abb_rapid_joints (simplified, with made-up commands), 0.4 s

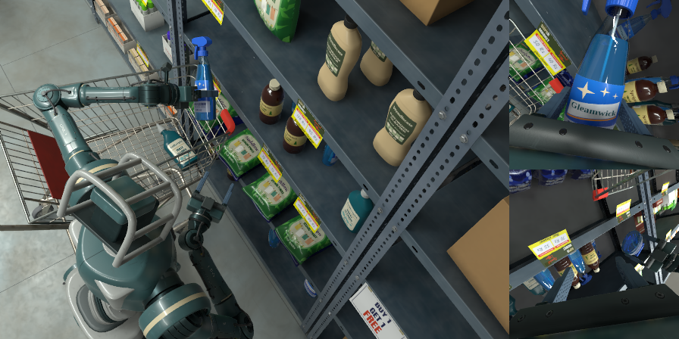R joints 28 14 -75 126 -41 -58 71, 384 109 958, 83 56 4, -56 81 18, 77. L joints 47 92 -36 128 61 -49 -89, 491 358 1053, 86 -9 -50, 30 -71 64, 84. Torso joints 324. Base. Camera -58 -551 2522, 32 36 -88, 82 -56 7
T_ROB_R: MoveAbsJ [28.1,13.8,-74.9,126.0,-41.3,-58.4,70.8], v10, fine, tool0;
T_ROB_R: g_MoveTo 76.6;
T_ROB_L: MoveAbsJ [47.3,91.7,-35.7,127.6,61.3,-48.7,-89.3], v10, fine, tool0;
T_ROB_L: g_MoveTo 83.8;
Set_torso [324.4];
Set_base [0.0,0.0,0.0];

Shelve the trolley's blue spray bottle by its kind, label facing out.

T_ROB_R: MoveAbsJ [28.5,28.5,-69.2,120.2,-47.8,-27.3,93.3], v150, fine, tool0;
T_ROB_L: MoveAbsJ [44.6,93.9,-39.0,126.7,42.7,-39.8,-89.5], v100, fine, tool0;
T_ROB_L: g_MoveTo 70.8;
Set_base [0.0,-0.2,0.0];
